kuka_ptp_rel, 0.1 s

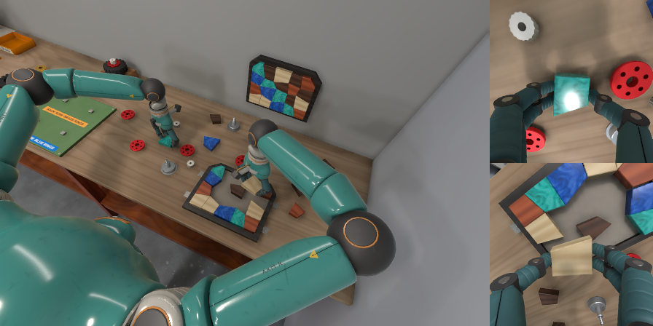R joints 126 76 -102 110 109 -77 -7, 467 -228 973, 0 0 -100, 48 88 -1, 51, tips 0 -34 145, 12 34 147, -12 35 147. L joints 108 57 -88 89 -81 78 -54, 546 159 900, 1 -1 -100, -31 -95 1, 43, tips 0 30 145, 12 -29 146, -12 -30 147. Torso joints 435. Base. Camera 98 -312 1610, 55 18 -81, 41 -91 7

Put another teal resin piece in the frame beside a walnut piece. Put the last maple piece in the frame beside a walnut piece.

R: PTP_REL {A1 -1.10, A2 -3.45, A3 1.19, A4 -2.70, A5 -0.26, A6 0.01, A7 -5.72}
R: GRIP(36.5)
L: GRIP(27.6)
